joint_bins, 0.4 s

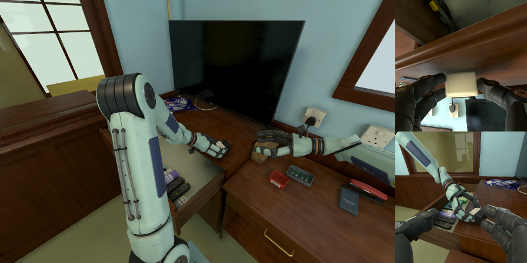R joints -18 53 7 68 30 87 -37, 584 236 362, -35 90 -25, 94 33 -12, 80, tips 0 -52 176, 15 50 178, -15 50 178. L joints 12 10 -31 123 68 49 121, 567 432 228, 77 -33 -55, 40 92 0, 54, tips 0 39 176, 15 -37 178, -15 -37 178. Torso joints 310. Camera 32 62 790, 57 58 -58, 71 -71 0

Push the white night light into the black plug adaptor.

128 128 128 128 128 128 128 134 128 128 128 128 128 128 128 128 128 128 128 128 128 128 128 128 98 128 146 132 128 112 131 128 112 131 128
